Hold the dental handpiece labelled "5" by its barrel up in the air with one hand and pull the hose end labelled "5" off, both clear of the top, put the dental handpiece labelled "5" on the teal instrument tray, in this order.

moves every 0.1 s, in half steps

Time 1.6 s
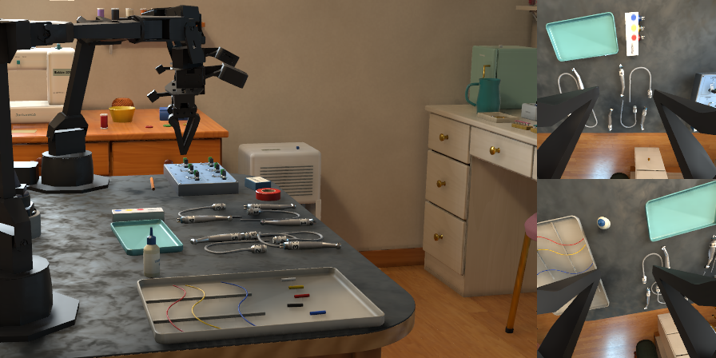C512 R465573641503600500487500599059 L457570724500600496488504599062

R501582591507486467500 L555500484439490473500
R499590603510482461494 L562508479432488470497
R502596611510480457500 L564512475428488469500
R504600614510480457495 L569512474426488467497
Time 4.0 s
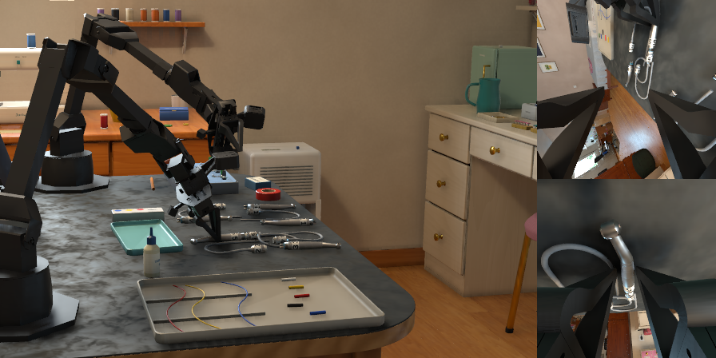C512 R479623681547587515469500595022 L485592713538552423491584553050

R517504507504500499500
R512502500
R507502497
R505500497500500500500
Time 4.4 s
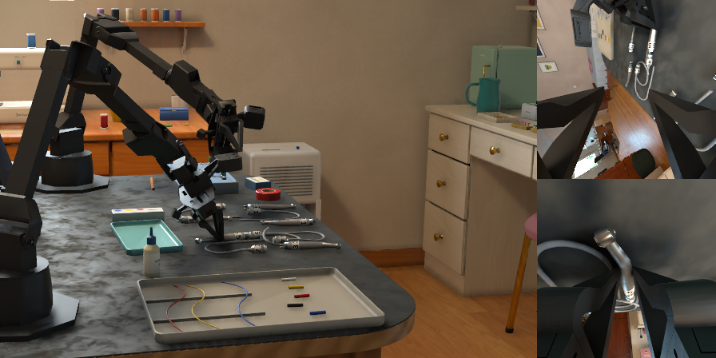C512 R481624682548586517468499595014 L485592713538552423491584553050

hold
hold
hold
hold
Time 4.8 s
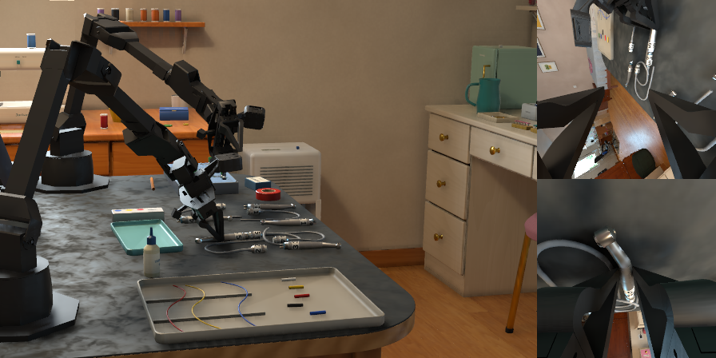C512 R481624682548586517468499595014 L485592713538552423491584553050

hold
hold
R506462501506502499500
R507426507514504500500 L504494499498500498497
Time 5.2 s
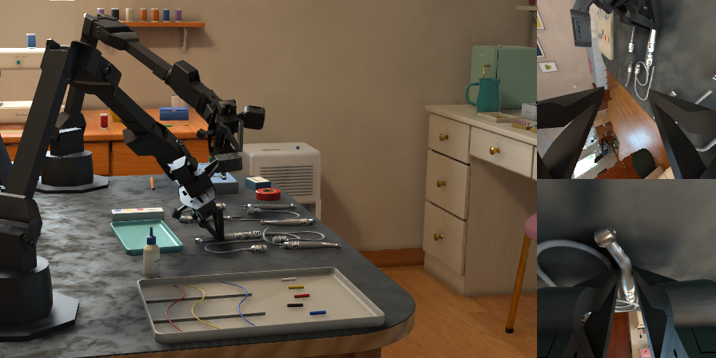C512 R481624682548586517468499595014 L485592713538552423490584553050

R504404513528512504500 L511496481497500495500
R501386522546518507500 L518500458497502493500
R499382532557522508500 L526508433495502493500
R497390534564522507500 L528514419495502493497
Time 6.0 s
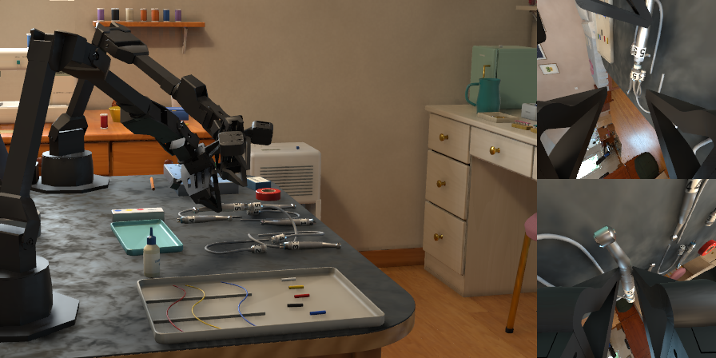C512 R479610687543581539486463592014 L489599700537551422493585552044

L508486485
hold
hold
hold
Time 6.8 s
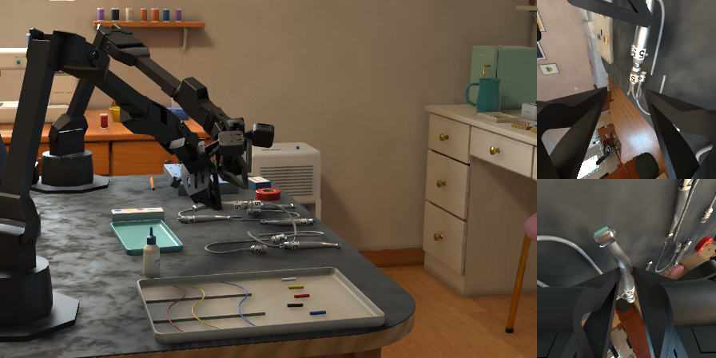C512 R479610688543580542488459590014 L489600699538551422493585552043

L518524458500504488497
L521532451500504488494
L521528451499502490500
L521520455499502494497
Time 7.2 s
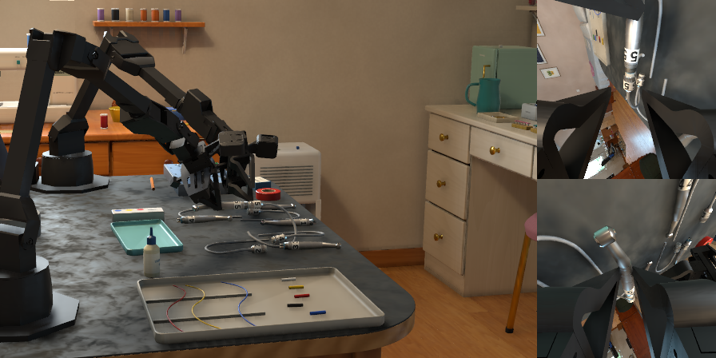C512 R479610688543580542488459590014 L492607693538550422498584554035

L520510460
L519504464499500496468
L516496474
hold
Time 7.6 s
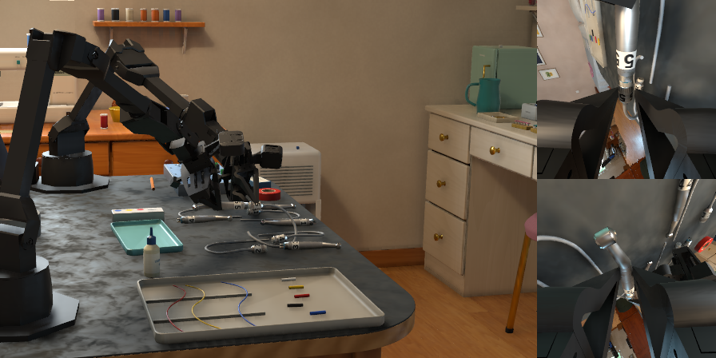C512 R479610688543580542488459590014 L494611688538551422498584554016

hold
hold
R501450508
hold
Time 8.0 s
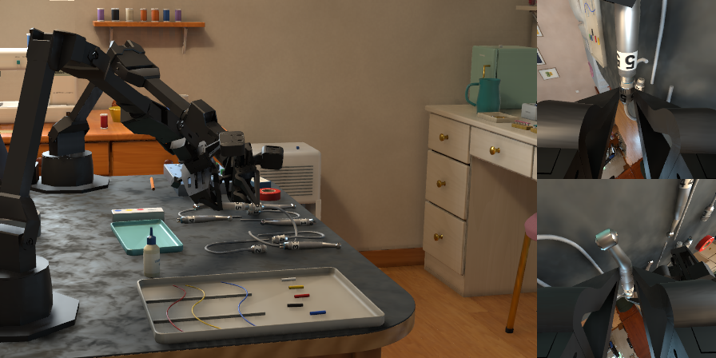C512 R480610687543580542488459590014 L494611687538550422498584554014

hold
R496450512 L512484500497498495500
R490450515509496495500 L519484507
R483450520 L528484516499494496500
R476452525509492495500 L537484526499492496500
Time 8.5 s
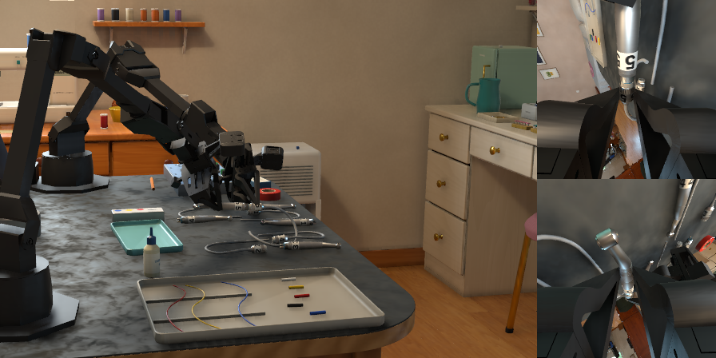C512 R480610687543580542489459591014 L494611687538550422498584554014

R471450530 L547482537499490496500
R465450533511490496500 L556482545499488494500
R460450537 L565482554499486494500
R456450540511488496500 L572482561499484494500
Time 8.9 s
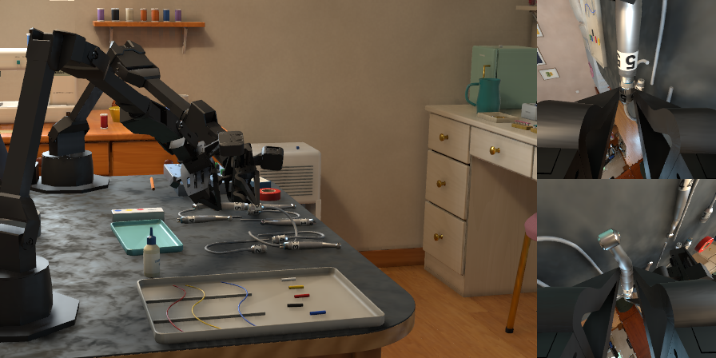C512 R479610688543580542488459590014 L494611688538550422498584554014

R456450540 L575482566
R460450537 L570480561499484496500
R485450520
L516476504
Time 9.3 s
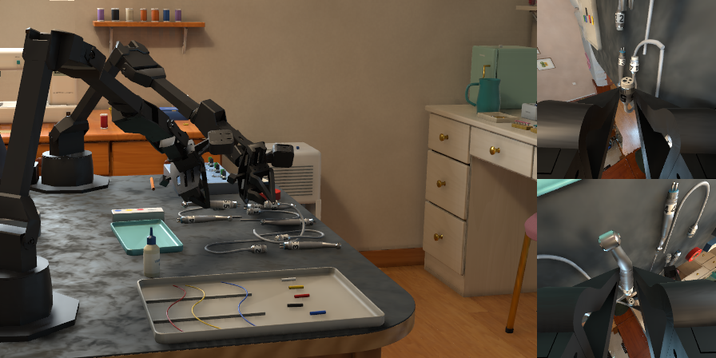C512 R473609691541580544484459590014 L503612696543551426494584554014

R500450512509498493500
hold
hold
hold
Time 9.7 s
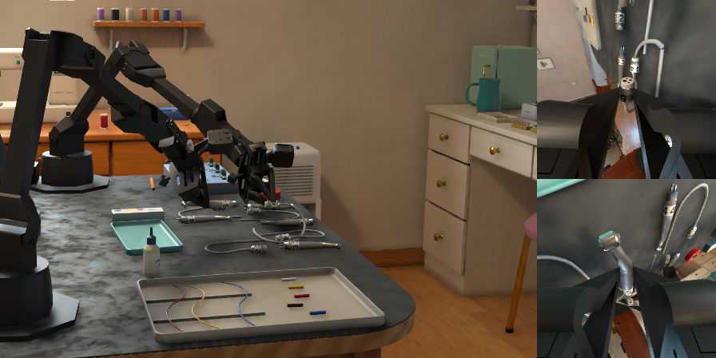C512 R473609692541580544483459590014 L503612696543551426494584554014

hold
hold
hold
hold
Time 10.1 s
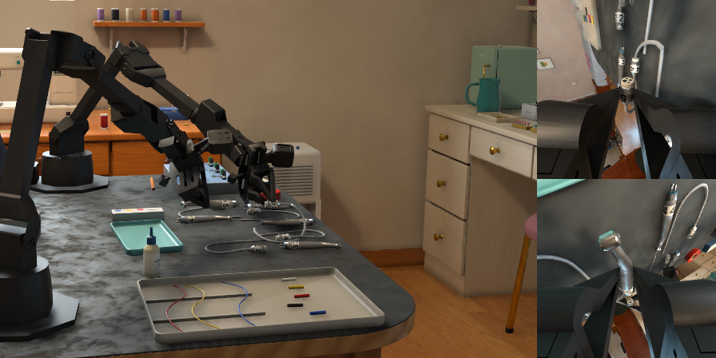C512 R473609692541580544483459590014 L503612696543551426494584554014

hold
hold
hold
R503452508
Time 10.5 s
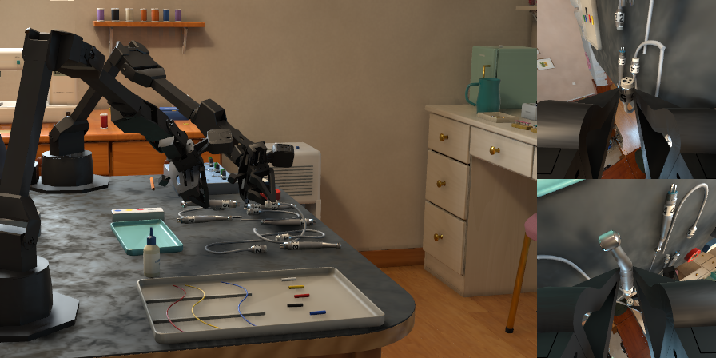C512 R473609692541580544483459590014 L503612696543551426494584554014

hold
R493454505507504497500 L505480495498504498500
R478456499502514498500 L494484487503514505500
R452452495498528500500 L479490477510522514500
R428444494494544501500 L468494467521526519500
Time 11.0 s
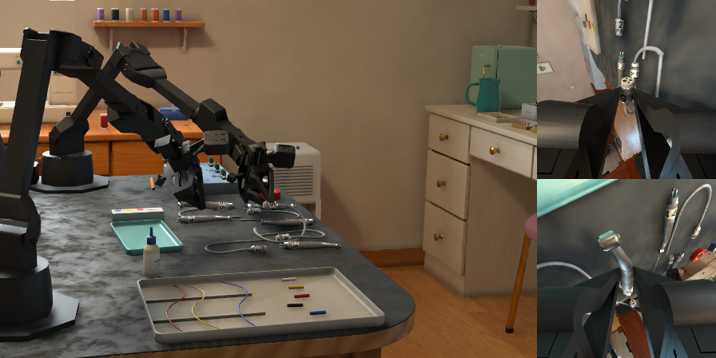C512 R470610690543582539490461592014 L501612695538554425494583556014

R404448492488556502500 L465498465532522519500
R387464486481564505500 L465500465540516516500
R382480481475568506500 L470500469545504509500
R388492478472570510500 L475498474546494503500
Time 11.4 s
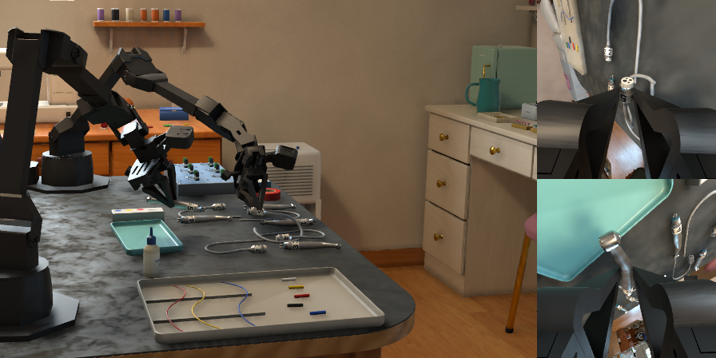C512 R455607687548586515523471593014 L496615691523571434488570571014

R410496479470572512500 L479496477545484494500
R440490483472572510500 L481492477542476490500
R468486487474574510500 L485496478537474485500
R483484491474574510500 L489504478531474482500
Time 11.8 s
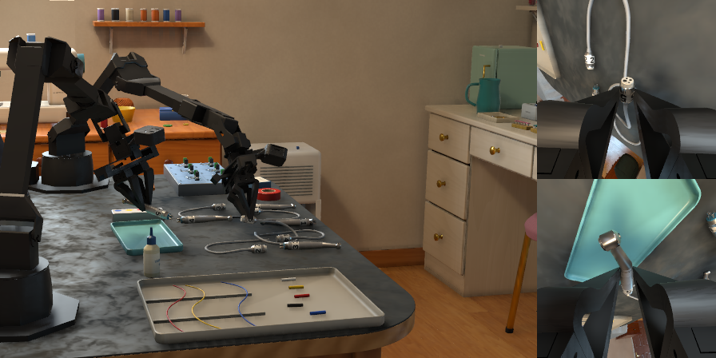C512 R444608684544589486555486583014 L492617689529584453480553582014

R489494492476570511500 L492516483522480485500
R493512495478564511500 L496526489
R495530495483550508500 L499524496505496493500
R497544495487532504500 L503516496
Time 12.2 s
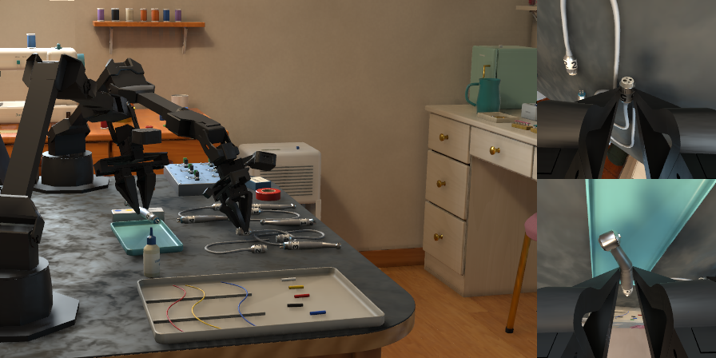C512 R442609682529587460581500558014 L490622687537587468474543586014

R499540496 L502510498
hold
R502506502 L501500496
hold
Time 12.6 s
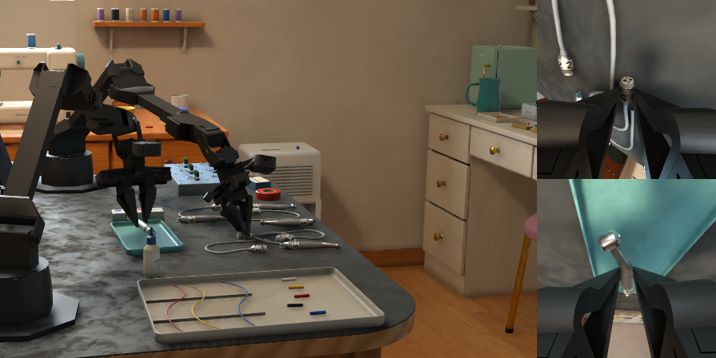C512 R441616681523585453587504550014 L491624687539586468474544586014

hold
hold
hold
hold
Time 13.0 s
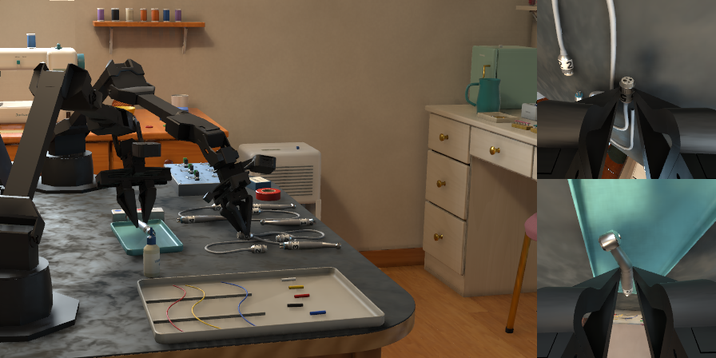C512 R441616681523585453587504550014 L491624687539586468474544586014

R509502505504500499500
R513508510 L500502498
R515516506
R512520502 L500504498
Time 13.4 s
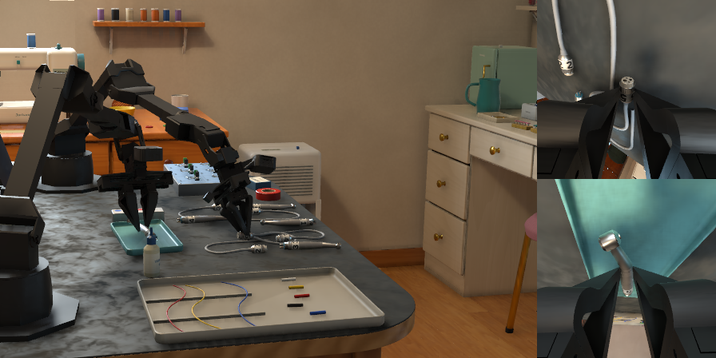C512 R442619682523586454587503550014 L491624687539586468474544586014

R508518501502500498500
R506516499500502500510 L500504498500500500510
R504510501500502500509
R504504501
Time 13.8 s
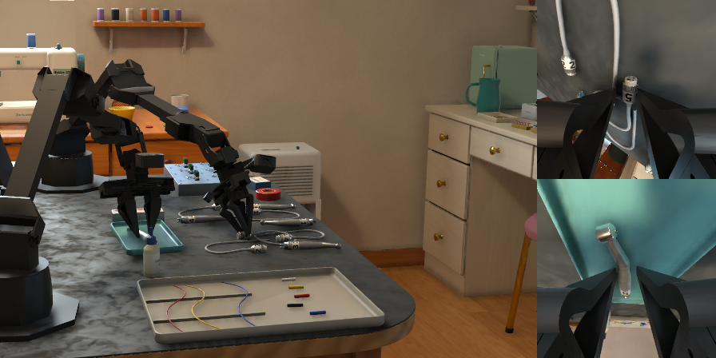C512 R442622681523585453587504550023 L491624686539586467475545586023

hold
hold
hold
hold
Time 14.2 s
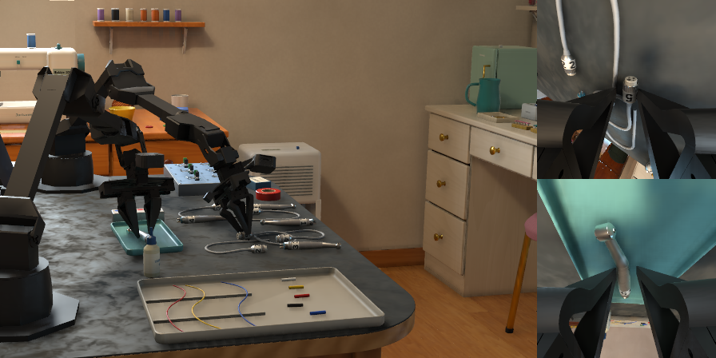C512 R442622681523585453587504550023 L491624686539586467475545586024

R498476514502500500505 L493464507500500500504
R492446525504498499512 L488422512498500498510
R487398531508498499500 L479388531
R485358522510498497512 L477358547495500495516
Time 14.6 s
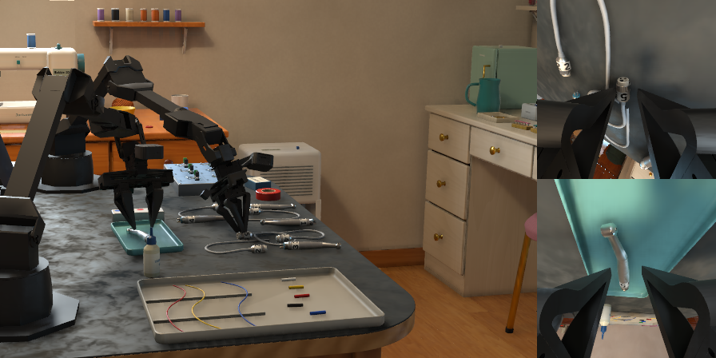C512 R441616684523585453586504550039 L488622689537588470474541587024

R489336494 L480332568
R496322469510500497506 L483326590489500490522
R500328458511500496500 L482334607
R502354456 L481342615491500493509
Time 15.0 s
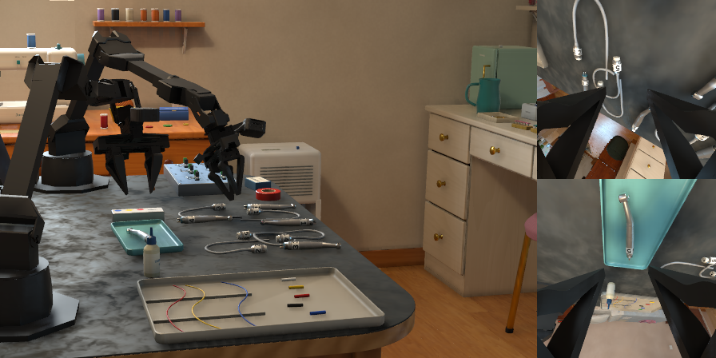C512 R440597680523585454586504550050 L485606703537587469474542587049

R503394466 L482356607
R503426478 L485372591
L491400561
L493424535
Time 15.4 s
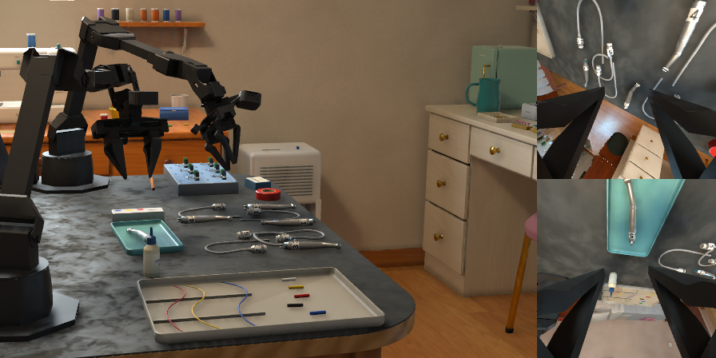C512 R440591677524585453586504550050 L483594715537587468474543587049

hold
hold
hold
hold
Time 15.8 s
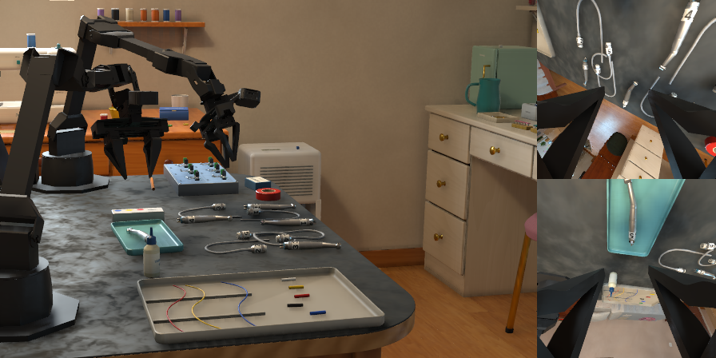C512 R440591677524585453586504550050 L482593716537587468474543587049

hold
hold
hold
hold
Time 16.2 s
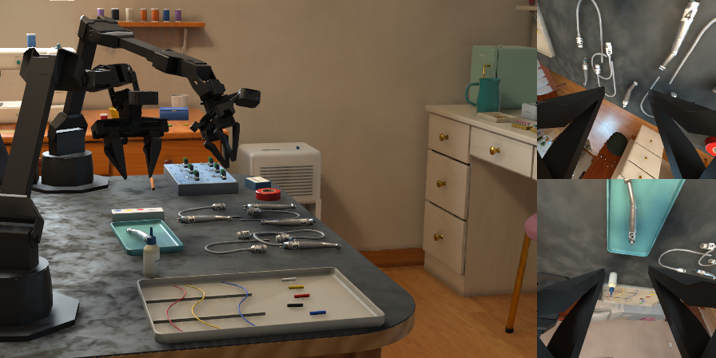C512 R440591677524585453586504550050 L482593716537587468474543587049

hold
hold
hold
hold
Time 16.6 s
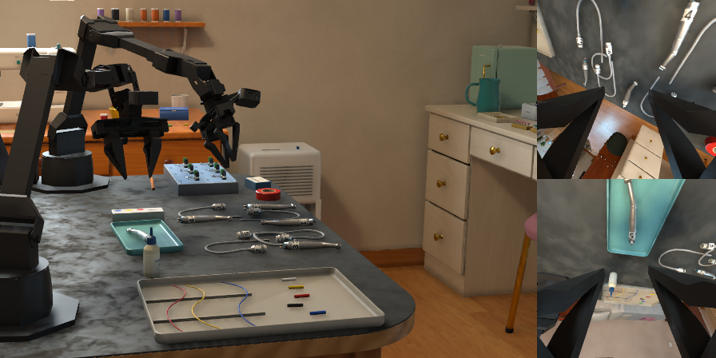C512 R440591677524585453586504550050 L482593716537587468474543587049

done
